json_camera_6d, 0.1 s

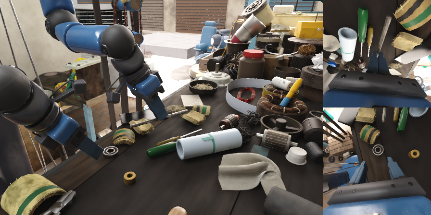R -175 93 534, 37 56 75, 77 27 -58, 59. L -3 17 624, 43 74 53, -55 -25 79, 6. Camera 362, -1 -90 -43
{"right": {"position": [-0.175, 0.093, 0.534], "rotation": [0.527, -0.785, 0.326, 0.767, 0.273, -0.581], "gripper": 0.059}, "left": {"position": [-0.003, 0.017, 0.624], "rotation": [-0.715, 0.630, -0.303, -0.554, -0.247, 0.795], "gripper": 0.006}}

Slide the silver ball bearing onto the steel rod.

{"right": {"position": [-0.156, 0.087, 0.550], "rotation": [0.480, -0.819, 0.315, 0.794, 0.254, -0.552], "gripper": 0.062}, "left": {"position": [0.001, -0.018, 0.599], "rotation": [-0.771, 0.567, -0.289, -0.426, -0.123, 0.896], "gripper": 0.000}}
